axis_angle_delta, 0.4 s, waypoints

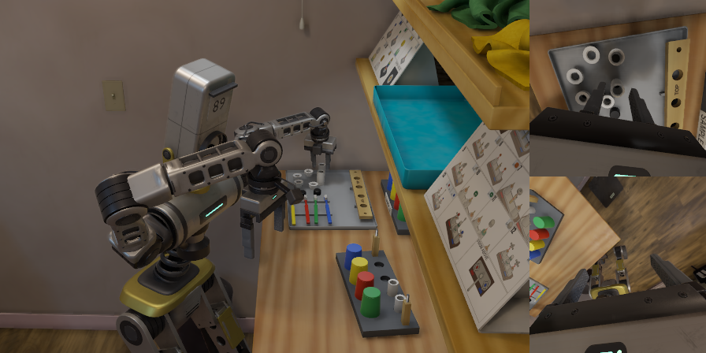R 367 -167 1230, 0 0 -100, 0 -100 0, 110. L 38 776 926, -3 20 -98, 99 15 0, 42. Base. Camera 936 -1092 1932, -47 76 -46, 85 52 -1

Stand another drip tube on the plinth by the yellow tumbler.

right position: 0.0 0.0 0.0
left position: 0.2 -0.1 -3.8; rotation: 0.94 0.15 0.32 0.1
base: 0.0 0.0 0.0
